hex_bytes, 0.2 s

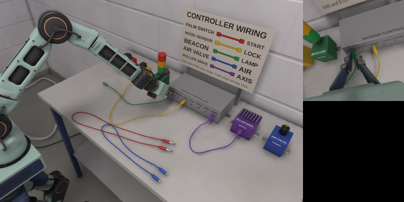R 91 697 872, 46 71 54, 76 1 -65, 12. Base. Camera 755, 0 65 76, 100 0 0

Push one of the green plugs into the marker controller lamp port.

7F88077F7800800800FFF8047FF801
